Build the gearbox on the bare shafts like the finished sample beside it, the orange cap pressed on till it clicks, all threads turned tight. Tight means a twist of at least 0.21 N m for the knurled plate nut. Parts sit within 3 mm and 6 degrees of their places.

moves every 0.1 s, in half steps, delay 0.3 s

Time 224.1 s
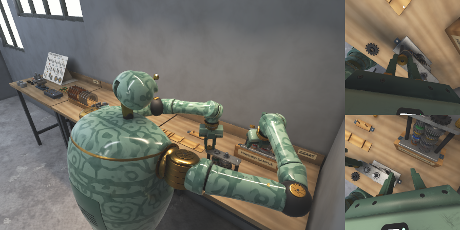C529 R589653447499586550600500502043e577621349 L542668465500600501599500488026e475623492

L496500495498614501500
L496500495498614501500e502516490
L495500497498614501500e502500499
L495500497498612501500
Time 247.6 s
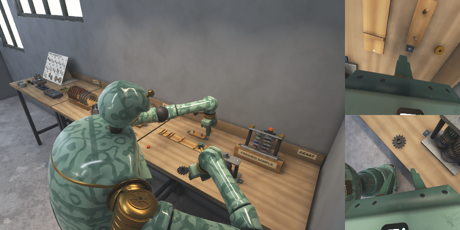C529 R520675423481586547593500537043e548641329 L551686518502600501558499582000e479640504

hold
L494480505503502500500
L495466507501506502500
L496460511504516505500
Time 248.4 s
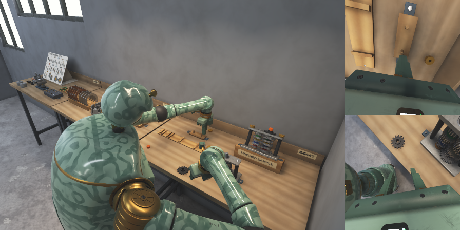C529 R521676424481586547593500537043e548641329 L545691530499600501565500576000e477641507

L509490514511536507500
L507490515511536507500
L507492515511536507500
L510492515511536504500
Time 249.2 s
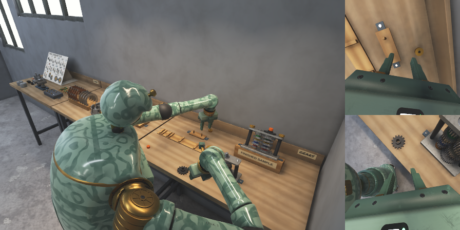C529 R521676424481586547593500537043e548641329 L548685537493598518594500535046e483635502

L510492515511536501500
L510494515513534500500
L511492514513534500500
L512492511512536498500
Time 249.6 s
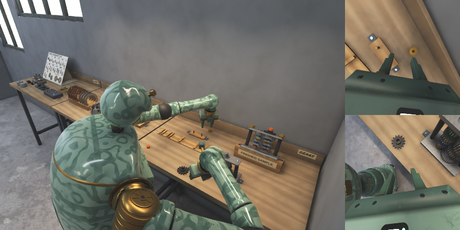C529 R521675424481586547593500537043e548641329 L550684541498596529600500506046e483635503

L511490514510536497500
L511492514510536497500
L513494513510536497500
L514494511510536497500
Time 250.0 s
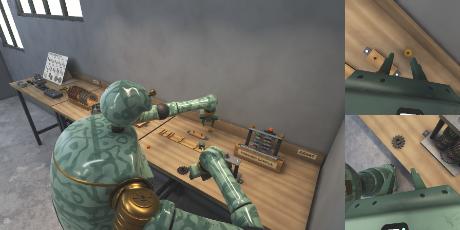C529 R521675424481586547593500537043e548641329 L553682544507593537598501480046e480637505

L513496513512534496500
L512500511511532494500
L510506512508530494500
L508514507505524496500
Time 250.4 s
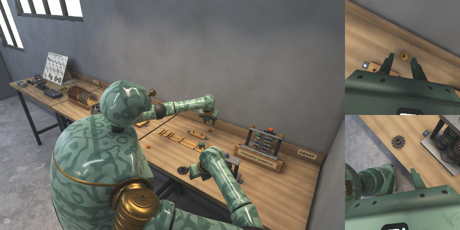C529 R521675424481586547593500537043e548641329 L556681546517590540591501458046e475638509

L504518505503514497500
L501514502502506499500
L500504500
hold
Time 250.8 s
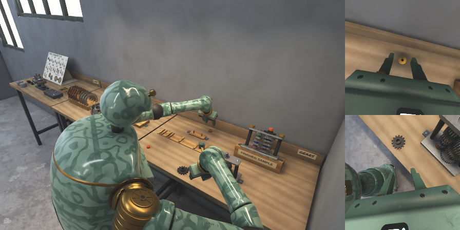C529 R521675424481586547593500537043e548641329 L558683549529587541580502440046e471640511

hold
hold
hold
L502498499
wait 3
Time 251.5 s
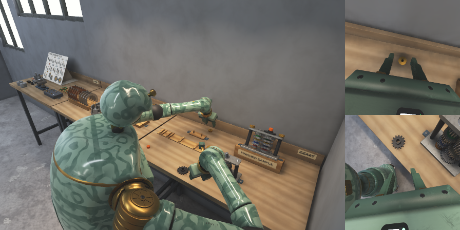C529 R521675424481586547593500537043e548641329 L558685549530586540578502438046e471641511

L502514499
L503530497
L503542497
L502544499
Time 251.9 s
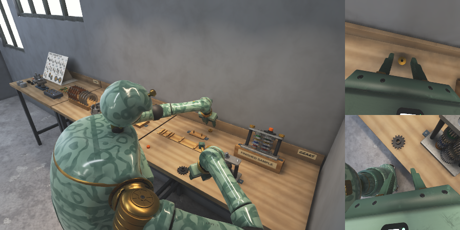C529 R521675424481586547593500537043e548641329 L559685549530586540578501438046e471641511

L500536500
L499522498
L497510500
hold
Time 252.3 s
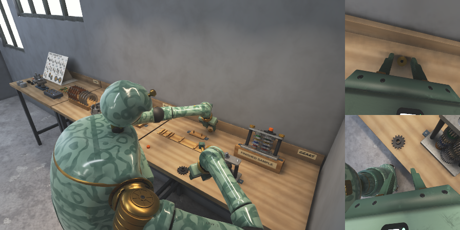C529 R521675424481586547593500537043e548641329 L559693549530586540578502438046e472643509

hold
L500498500500500500460
L500498500500500500460
L500498500500500500460
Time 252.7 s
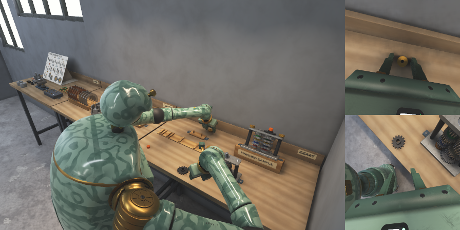C529 R521675424481586547593500537043e548641329 L559696549530586540578502438046e472645508

L499500498500500500490
L499496498500500500490
L501482492500500500490
L502464480e492486512
L507452451
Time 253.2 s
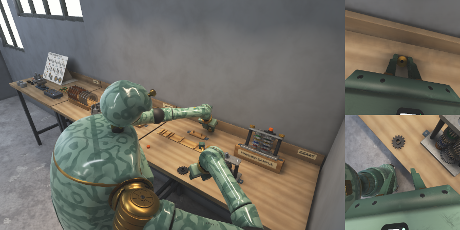C529 R521675424481586547593500537043e548641329 L559696549530586540578502438027e473645508

L509448423
L513450405
L515456398
L515460392
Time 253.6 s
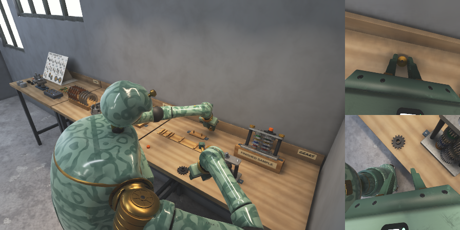C529 R521676424481586547593500537043e548641329 L560690544531586541578501438027e471643510

L516462389
L516462389
L514464388
L516466389
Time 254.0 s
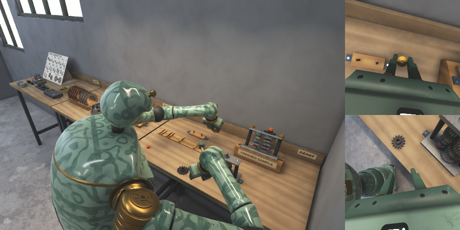C529 R521675424481586547593500537043e548641329 L562681526531586541578502438027e474642508

L514464391
L514464391
L514464391
L515466392
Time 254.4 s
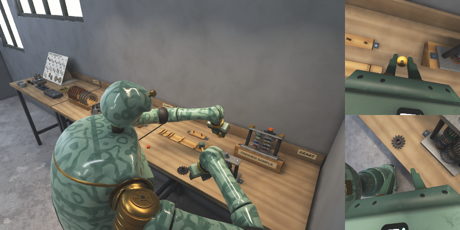C529 R521675424481586547593500537043e548641329 L566673500530586541578502438027e482641502

L514466391
L514468391
L514468391
L514472396
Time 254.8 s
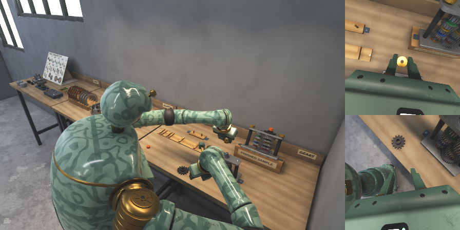C529 R521675424481586547593500537043e548641329 L569666477530586541578502438027e492637491

L513480405
L509496428
L503508456
L500510482
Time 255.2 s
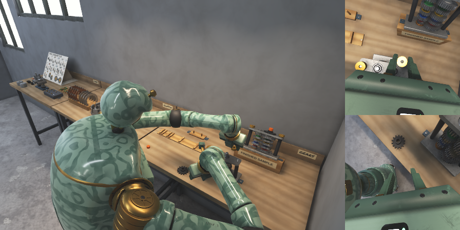C529 R521675424481586547593500537043e548641329 L571660457530586541578502438027e501631476

L501504494
hold
hold
R488500494 L498502501
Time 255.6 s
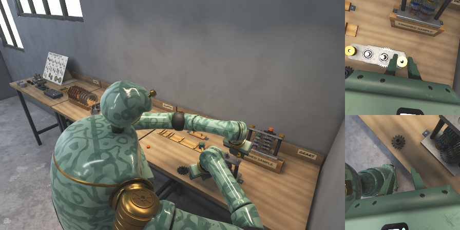C529 R521675424481586547593500537043e548641329 L573660443530586541578502438027e504630468

R473500489 L500508503
R459500482 L500514503
R451498478 L498518501
R455500480 L498520501
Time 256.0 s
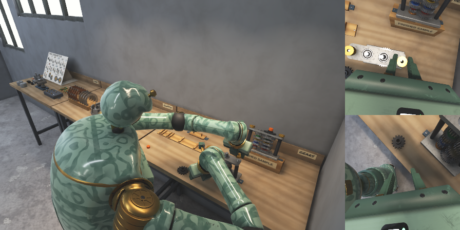C529 R521675424481586547593500537043e548641329 L573660443530586540578502438027e504630468

R467500485500502500500 L500520500
R482500491 L499512498
hold
hold
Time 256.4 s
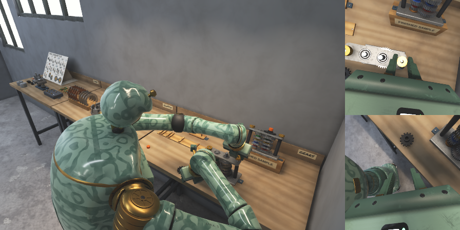C529 R511675420481586547593500537043e548641328 L573664443530586540578502438027e503632468

hold
R498498501 L497500500500500500511
hold
hold
hold
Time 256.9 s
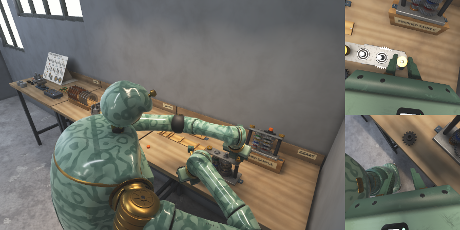C529 R509676419481586547593500537043e548641328 L573666443530586540578501438027e503633468

L500498500494500505500
L499498498482500512500
L497498497474500519500
L496498498472500520500
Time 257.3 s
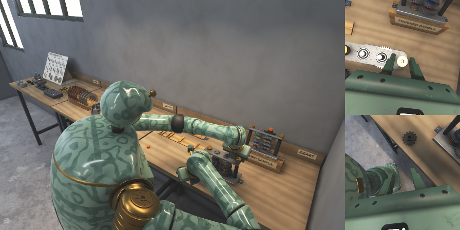C529 R509675419481586547593500537043e548641328 L573666443530586540578501438038e503633468

L496500498474500521500
L496502495472500523500
L495502494472500523500
L496502495472498520500
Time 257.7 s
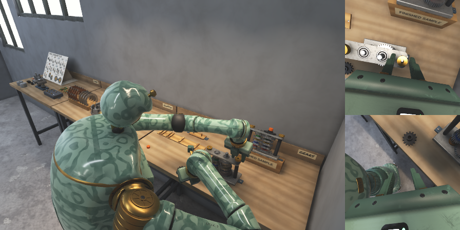C529 R509675419481586547593500537043e548641328 L573666443520595526578501438038e503632468

L496500498479498515500
L497500497489500509500
hold
hold
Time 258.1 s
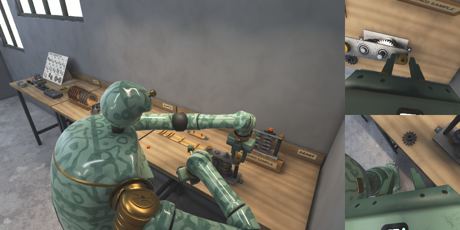C529 R509675419481586547593500537043e548641328 L572667442505599509578502437038e504629465

L498498501
L498498501502474499500
L500500500502428499500
L500500500502394499500
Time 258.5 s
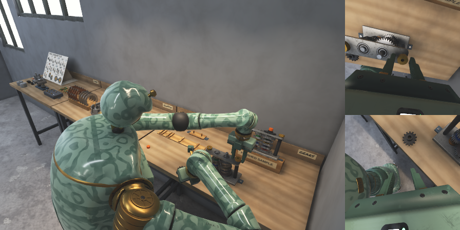C529 R509675419481586547593500537043e548641328 L572667442499600501578502438038e505628463

L497498500502382499500
L497498500502380499500
L500498500500380497500
L500500500502380499500
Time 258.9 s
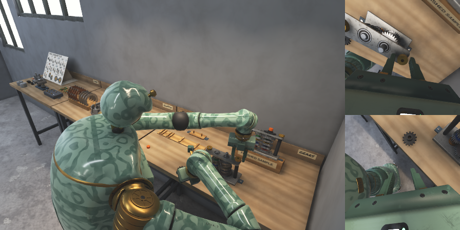C529 R509675419481586547593500537043e548641328 L572667442499600502597501477038e505627464

L499500498502382499500
L499500498502380499500
L498498501502380499500
L498498501502380499500
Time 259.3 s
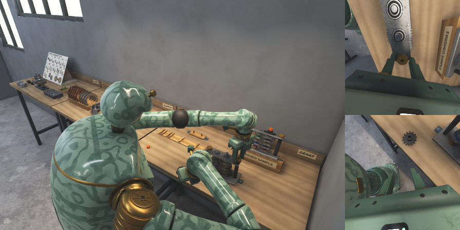C529 R509675419481586547593500537043e548641328 L572667442499600501580500560038e505625466

L498498501502382499500
L499500498500382497500
L499500498500382497500
L499500498502382499500
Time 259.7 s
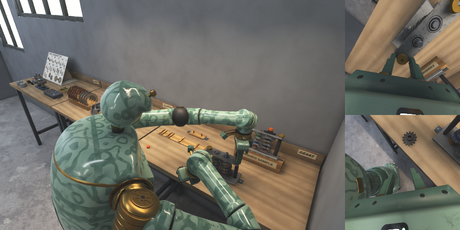C529 R509675419481586547593500537043e548641328 L572667442499600502505498600038e505622466

L500498500502380499500
L499498498502380499500
L497498500500380497500e499478506
L498500501502406499500
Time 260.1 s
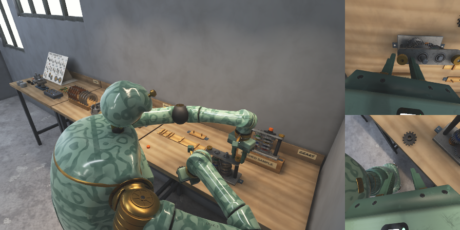C529 R509675419481586547593500537043e548641328 L572667442499600501427499568038e505620467

L500498500500452500500
hold
hold
hold
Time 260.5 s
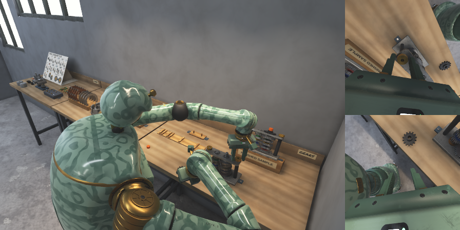C529 R509675419481586547593500537043e548641328 L572667442500600502400500500038e505616467

L497498500499548498462
L499500498497594497500
L500500500497612500500
L497500500498612501500
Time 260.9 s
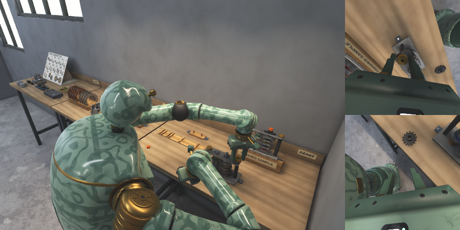C529 R509675419481586547593500537043e548641328 L572667442499600501401499488038e505616467

L497500500500612500500
L497500500500612500500
L499500498498614501500
L499500498498612501500
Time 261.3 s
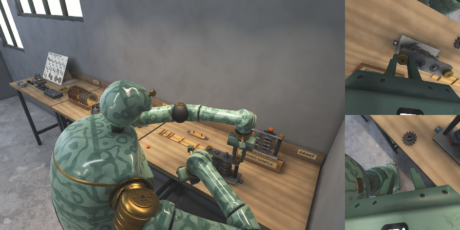C529 R509675419481586547593500537043e548641328 L572667442500600501419500559026e504619468

L499500498500612500500
L499500498500614500500
L499500498498614501500
L499500498498612501500
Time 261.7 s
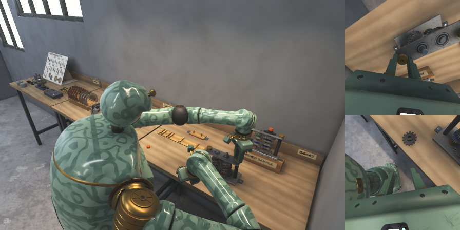C529 R509675419481586547593500537043e548641328 L572667442500600501488500599026e505622467

L497500500498612501500
L497500500498614501500
L499500498498612501500
L499500498498614501500
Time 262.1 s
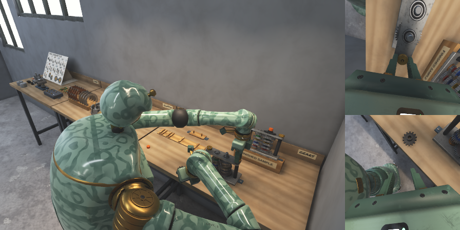C529 R509675419481586547593500537043e548641328 L572667442501600501565499576026e504625466

L499500498498614501500
L499500498498614501500
L499500498500612500500
L497500500500614500500
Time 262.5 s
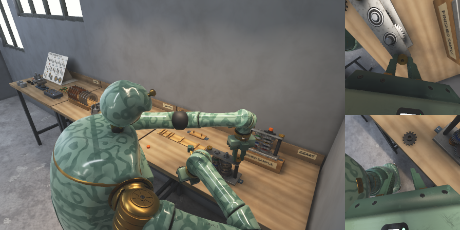C529 R509675419481586547593500537043e548641328 L572667442501600500600499504026e504627465

L497500500500614500500
L499500498500612500500
L499500498500612500500
L499500498500612500500
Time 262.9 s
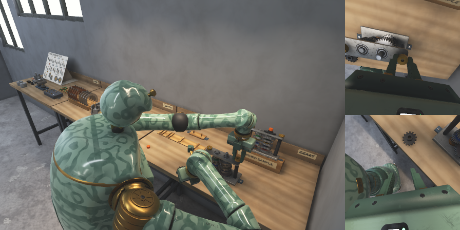C529 R509675419481586547593500537043e548641328 L572667442501600500570499429026e504629464

L499500498500614500500
L497500500500606500500
L497500500500568500500
hold
